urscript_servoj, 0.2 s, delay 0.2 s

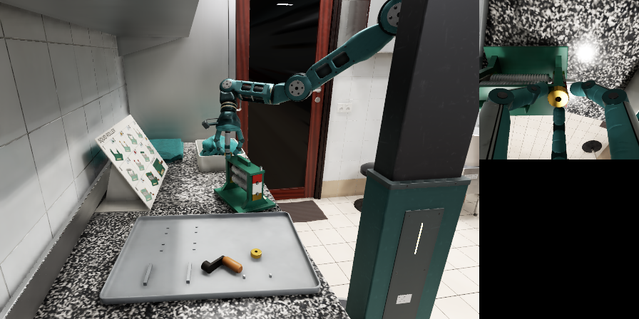R joints -60 46 47 39 -105 77, 280 476 1006, 0 0 -100, 98 -18 0, 37, tips 0 -27 152, 23 13 152, -23 14 152. Torso joints 832. Base. Camera -788 594 1358, 93 -14 -33, -15 -99 1
servoj([-1.0447, 0.8093, 0.8202, 0.6752, -1.8314, 1.3424])
rq_move(192)
set_thumb([0.000, -0.027, 0.152])
set_index([0.023, 0.013, 0.152])
set_middle([-0.023, 0.014, 0.152])
set_torso([0.832])
set_base([0.000, 0.000, 0.0000])

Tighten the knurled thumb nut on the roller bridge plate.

servoj([-1.0584, 0.9042, 0.6271, 0.6077, -1.8920, 1.0873])
rq_move(190)
set_thumb([0.000, -0.027, 0.153])
set_index([0.024, 0.013, 0.153])
set_middle([-0.023, 0.014, 0.153])
set_base([0.000, 0.000, 0.0001])
